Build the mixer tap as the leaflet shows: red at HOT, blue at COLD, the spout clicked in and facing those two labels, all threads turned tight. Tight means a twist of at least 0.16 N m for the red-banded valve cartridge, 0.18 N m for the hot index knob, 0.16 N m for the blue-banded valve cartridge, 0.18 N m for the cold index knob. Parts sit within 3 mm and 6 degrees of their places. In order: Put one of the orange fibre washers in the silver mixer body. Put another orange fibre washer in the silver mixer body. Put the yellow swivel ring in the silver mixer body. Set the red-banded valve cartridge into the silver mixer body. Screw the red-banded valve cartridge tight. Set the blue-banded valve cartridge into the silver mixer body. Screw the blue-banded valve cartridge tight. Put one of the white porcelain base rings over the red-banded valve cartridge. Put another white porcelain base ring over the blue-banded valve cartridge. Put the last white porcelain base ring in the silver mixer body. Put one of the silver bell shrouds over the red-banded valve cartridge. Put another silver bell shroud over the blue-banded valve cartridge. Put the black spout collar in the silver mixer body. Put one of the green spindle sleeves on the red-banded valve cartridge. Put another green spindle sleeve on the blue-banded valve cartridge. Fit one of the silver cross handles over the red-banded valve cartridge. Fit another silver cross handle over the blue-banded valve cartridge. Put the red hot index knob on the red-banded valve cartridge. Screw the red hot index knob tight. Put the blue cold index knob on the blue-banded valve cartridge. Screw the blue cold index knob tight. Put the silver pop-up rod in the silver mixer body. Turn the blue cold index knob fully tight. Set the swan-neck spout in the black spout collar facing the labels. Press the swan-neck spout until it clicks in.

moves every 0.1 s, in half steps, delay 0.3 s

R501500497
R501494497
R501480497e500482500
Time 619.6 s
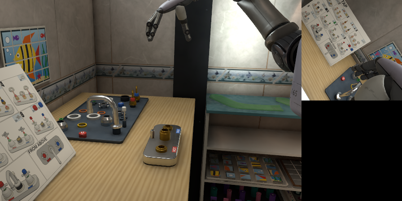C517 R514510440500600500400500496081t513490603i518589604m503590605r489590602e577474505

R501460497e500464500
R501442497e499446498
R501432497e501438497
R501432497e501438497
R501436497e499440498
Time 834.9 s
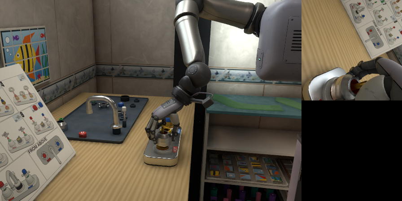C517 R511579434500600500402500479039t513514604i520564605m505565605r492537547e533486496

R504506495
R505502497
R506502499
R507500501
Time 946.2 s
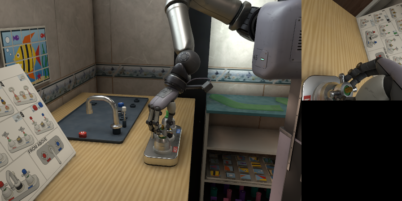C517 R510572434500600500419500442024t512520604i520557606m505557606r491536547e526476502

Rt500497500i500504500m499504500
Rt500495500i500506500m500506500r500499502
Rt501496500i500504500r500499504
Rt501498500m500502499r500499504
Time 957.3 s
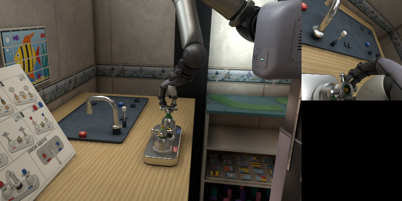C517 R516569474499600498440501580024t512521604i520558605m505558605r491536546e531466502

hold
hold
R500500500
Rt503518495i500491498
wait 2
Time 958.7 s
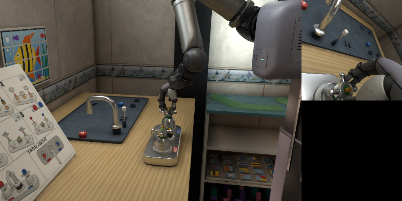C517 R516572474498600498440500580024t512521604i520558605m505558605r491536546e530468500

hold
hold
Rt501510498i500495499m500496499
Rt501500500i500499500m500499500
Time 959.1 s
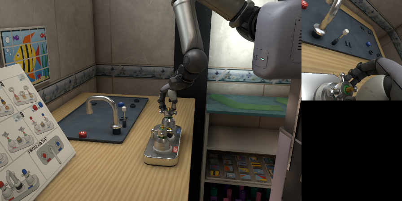C517 R516572474498600498440500580024t512521604i520558605m505558605r491536546e530468499

Rt500499500i500502500m500502500
R500498498t500498500i500503500m500503500
R502474498t500497500i500504500m500504500
R496444499502498500500t500500499i500501500m499500500
R477412498502490500500t500498500i500501500m499500500
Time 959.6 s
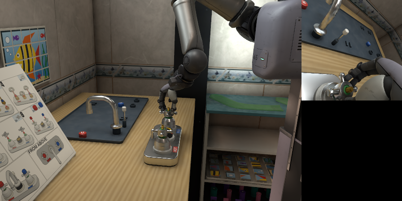C517 R516572474498600498440500580028t512519604i520559605m505559605r491536546e530468499

R451398497502482500500m500500501r500499504
R415408491500476498500m501501500
R386428490500472498500r500499504
R366452488500472500500t501500500r500499505
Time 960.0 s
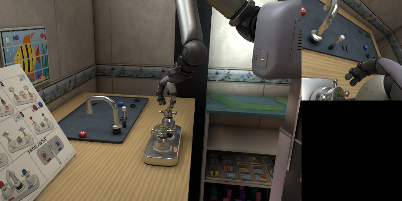C517 R514564474498600499438500579032t512517604i520561605m504561605r491536547e532464502

R353470488502472500500
R352484488502470500500r500499504
R352494488502470502500
R352504488500470502500
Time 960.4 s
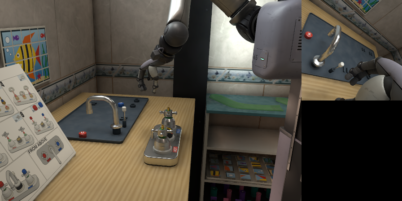C517 R497553473499600498428501569033t512516604i520562605m505562605r491534553e537459509

R353518488500470502500
R357536487500470502500
R366556488500470502500
R384582489500472502500
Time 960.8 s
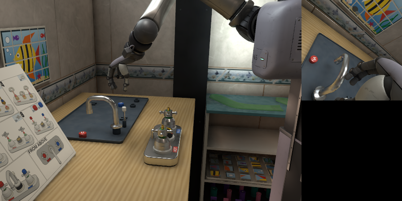C517 R474552471500600499418501557033t513516604i520562605m506562605r491534556e532465509

R404602489500472502500
R435612491500474502500
R460608493500476502500
R483592495500482502500
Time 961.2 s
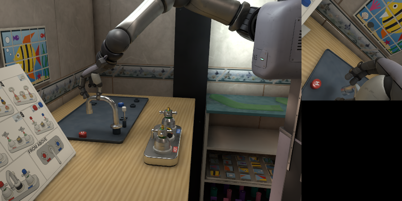C517 R453561469500600499410501543033t513516604i520562605m506562605r491534556e525479505

R495572495
R499544496
hold
R502508498
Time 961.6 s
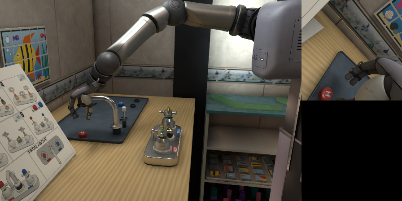C517 R445577469500600500405500532033t513516604i520562605m506562605r491534556e521494501

hold
hold
hold
hold
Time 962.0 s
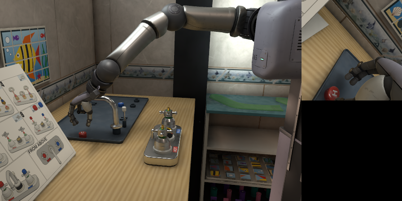C517 R445582469500600500405500531033t513516604i520562605m506562605r491534556e520498499

hold
R504496499
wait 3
R502514500
R502530500
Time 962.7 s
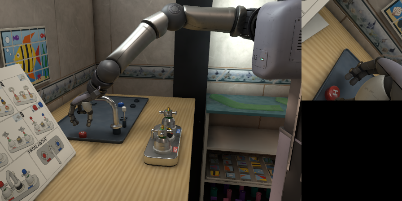C517 R445582469500600499405500531033t513516604i520562605m506562605r491534556e520498499

R502542498
R502540498
R502532498
R502522500
R502516500
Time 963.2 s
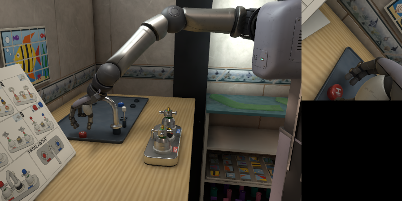C517 R445585469500600500405500531033t513516604i520562605m506562605r491534556e520500499

R502510500t500504500i500496500m500497500
Rt500505500i500495500m500496500
Rt500505500i500495500m500496500
Rt500504500i500495500m500496500
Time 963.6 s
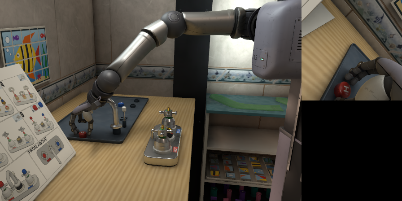C517 R445590469500600500405500531033t513516604i520562605m506562605r491534556e520504497

Rt500504500i500495500m500496500
Rt500499500i500499500m500496501
Rm500498501
Rt500507498i499496499m500499499r500500499
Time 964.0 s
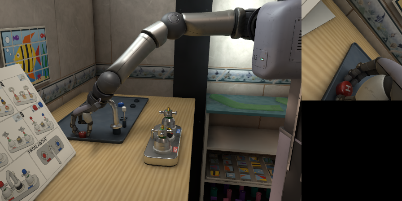C517 R445591469500600500405500531023t513521604i520556606m505557605r491534556e520505497

Rt501515496i499493498m500497497r500500497
Rt501512497i499494498m500498498
Rt501511497i499493498m500496498
R504484497502498500500t501511497r500500498
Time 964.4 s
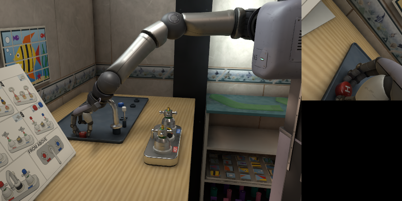C517 R445591469500600500405500531022t513520604i520555606m506555606r491534556e520505497

R504458497502494500500t501512497r500500498
R507424495500484500500i499492498m499495499r500500498
R515394493500472500500r500500498
R532376484500462500500t501513497r500501498
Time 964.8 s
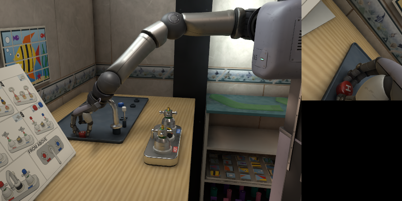C517 R445591469500600500405500531020t513523604i520555605m506555604r491534552e520505497

R550374475500456500500m500495498r500501498
R572386462500454500500t501514497i499492498r500501498
R593404453500452500500t502516495i499491497m500494497
R608426444500452500500r500501499
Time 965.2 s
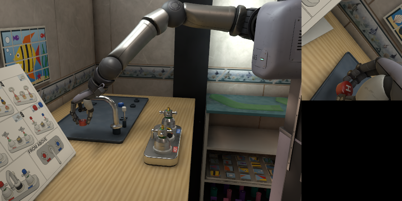C517 R447577468500600500402500519019t513523604i520554605m505555605r491534550e521493503

R619448438500452498500r500501499
R624466435500452498500i498491497r500501499
R628480432500452498500
R630490432500452500500
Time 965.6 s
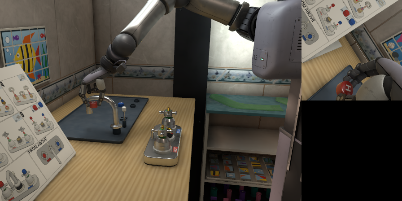C517 R459561461499600500400499494019t513523604i521554605m505555604r491535548e526477511

R630496432502452500500e513480502
R630500432500452500500
R630500432500454498500
R623502437500456498500
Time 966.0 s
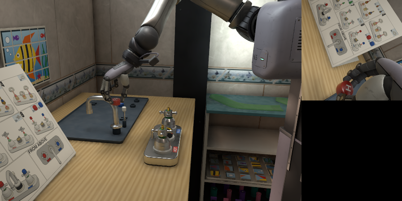C517 R479556451500600500405499468019t513523604i520554605m505555604r491536547e530469513

R612504443500460498500
R587512454500468500500
R557522469500478500500
R531526482
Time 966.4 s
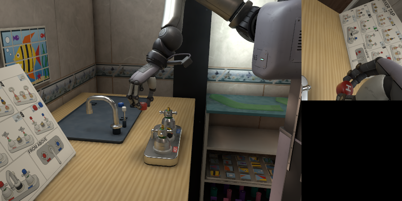C517 R499557441500600500416500445019t513523604i520554605m505555604r491536547e531467512

R513520494
hold
hold
hold
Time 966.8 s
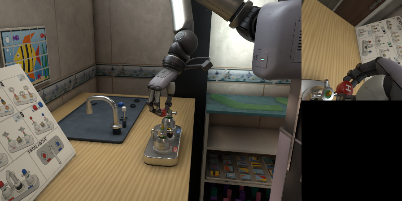C517 R510559435500600500425500433019t513523604i520554605m505555604r491536547e530468509

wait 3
R500500498
hold
Rt500515495i498490497m500494498
hold
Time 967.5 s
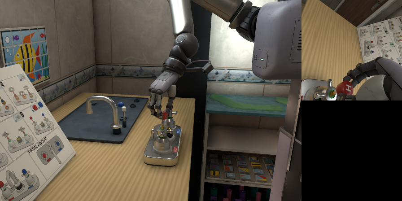C517 R510561434500600500426500433019t513523604i520554605m505555604r491536547e530469509

hold
R500514498504500489500e496504491
R497526496507500480500
R495532495505500481500
R497526494502500487500
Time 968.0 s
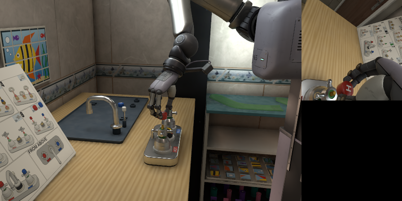C517 R510561434500600500426500433019t512523604i520554605m505555604r491536547e530470509

R499518496
R502510500
R504506501t502515496
R505502503
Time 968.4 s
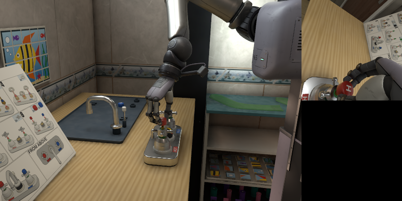C517 R510565434509600502426508433019t512523604i520554605m505555604r491536547e529471506

R507502505
R509504504
R507502505498500502500
R507502503495500507500
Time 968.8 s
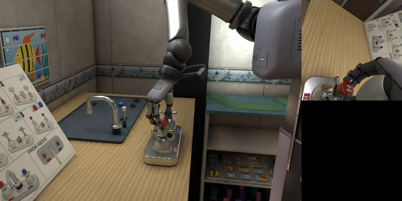C517 R510566434510600502426509433019t512523604i520554605m505555604r491536547e528472506

R505506503490500512500
R504508501486500515500
hold
R502502500493500507500
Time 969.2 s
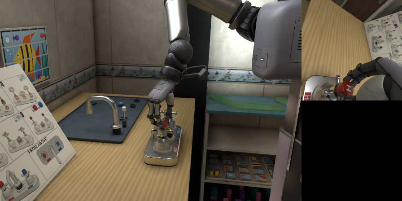C517 R510567435508600501426506433019t512524604i520554605m505555604r491536547e528473507

hold
hold
hold
hold
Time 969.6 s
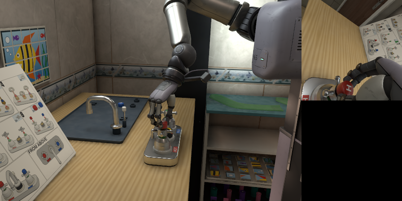C517 R511568435502600495426498433019t512524604i520554605m505555604r491536547e526478512

R502500500500548500500t503517494i498488496m500492497
R504498501500594500500
R506498501500634500500
R510498500500650500500t502517495
R512498498500654500500
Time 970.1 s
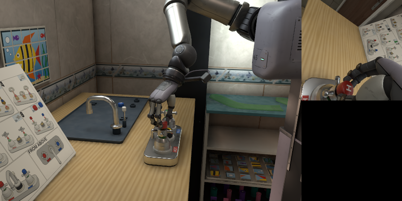C517 R511568435501600495423498436019t512524604i520554605m505555604r491536547e526478512

R512498498500656502500
R511498496502656500500
R509498496502656500500e502562412
R506500497502656500500e508554421
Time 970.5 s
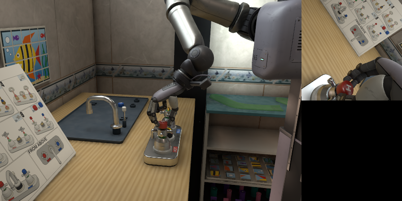C517 R511568435498600495400499506019t513524604i520555605m505555604r491536547e524482498

R504500497502656500500e512546431
R502500498500656500500
R500500500500656500500e510534455
R498500500500656500500
